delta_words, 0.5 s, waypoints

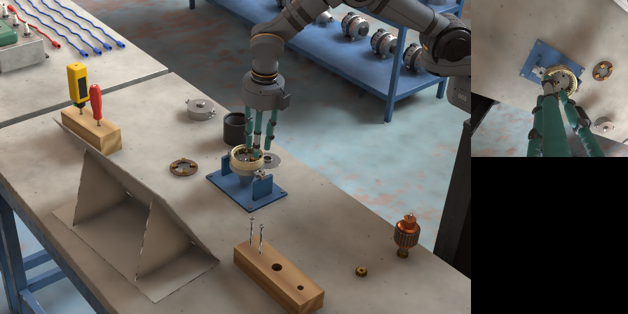R 79 1015 1504, -4 100 2, -93 -3 -36, 39. Base. Camera 1953, 1 57 82, 100 -2 0

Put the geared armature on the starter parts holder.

R right 150 up 14 near 107 tipnear 3 cw 22 tipleft 2 open 33 B500500500
